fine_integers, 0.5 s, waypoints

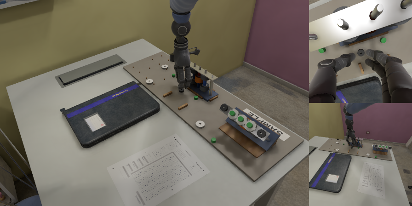R 646 -670 66, -2 -1 -100, -88 -48 3, 27, tips 0 -25 176, 15 24 178, -15 25 178. Base. Camera -230 -836 705, 72 25 -65, 27 -96 -7
64608,-66955,6600,26788,-15933,-196,2746,0,-2549,17645,1517,2441,17818,-1517,2452,17825,0,0,0

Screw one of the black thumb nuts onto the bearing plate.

64649,-66932,3370,26789,-15943,-191,2740,0,-2579,17653,1517,2421,17831,-1517,2432,17839,-3,1,2
